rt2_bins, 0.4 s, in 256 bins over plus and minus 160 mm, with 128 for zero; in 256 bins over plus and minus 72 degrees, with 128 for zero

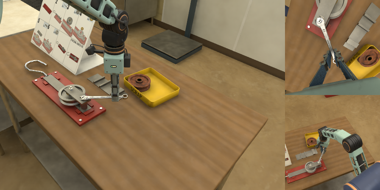R 555 115 80, 1 0 -100, 70 71 1, 13. Base. Camera 129 -385 619, 58 51 -63, 69 -72 6

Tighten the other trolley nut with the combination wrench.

0 127 127 128 128 128 126 255 128 128 128
